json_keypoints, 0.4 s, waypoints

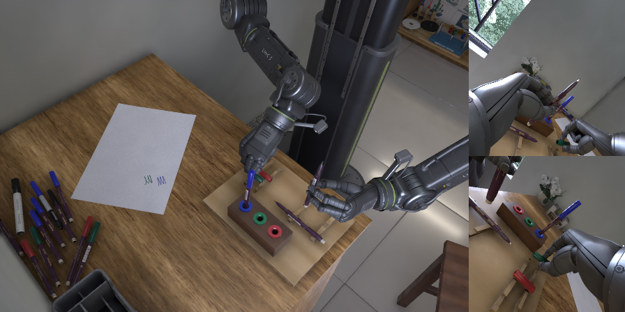R 395 106 60, 22 -6 -97, 97 13 21, 1, tips 13 30 104, 13 50 105, 6 37 54, -8 35 48, -18 34 43. L 376 238 129, 36 -93 0, -92 -36 -12, 5, tips 12 -30 104, 20 -48 105, 4 -48 106, -8 -36 47, -18 -35 43. Base. Camera 788 415 763, -44 -42 -79, -71 71 2
{"right": {"points": [369.3, 112.6, 176.7, 385.4, 104.5, 57.6, 405.4, 107.1, 61.9], "thumb": [12.8, 30.4, 104.4], "index": [13.2, 49.9, 105.0], "middle": [5.8, 37.4, 53.6], "ring": [-8.1, 34.6, 48.3], "little": [-18.2, 34.0, 43.4]}, "left": {"points": [332.7, 350.0, 128.9, 364.6, 233.6, 127.2, 388.1, 242.8, 130.4], "thumb": [12.4, -30.1, 104.5], "index": [19.9, -48.5, 104.9], "middle": [4.5, -47.8, 105.8], "ring": [-8.1, -35.7, 47.0], "little": [-18.3, -35.1, 42.9]}, "base": [0.0, 0.0, 0.000]}

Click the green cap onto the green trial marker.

{"right": {"points": [327.6, 140.8, 218.4, 384.8, 108.8, 117.3, 399.8, 120.9, 124.1], "thumb": [13.6, 39.6, 101.6], "index": [14.0, 41.9, 102.8], "middle": [5.7, 37.3, 53.1], "ring": [-9.1, 35.7, 47.0], "little": [-18.2, 35.2, 43.2]}, "left": {"points": [332.6, 350.0, 128.9, 367.0, 234.6, 127.6, 385.5, 241.9, 130.0], "thumb": [13.0, -39.2, 101.5], "index": [19.3, -45.1, 103.7], "middle": [4.4, -42.8, 103.7], "ring": [-8.2, -35.0, 47.7], "little": [-18.1, -35.1, 42.9]}, "base": [0.1, -0.1, 0.000]}
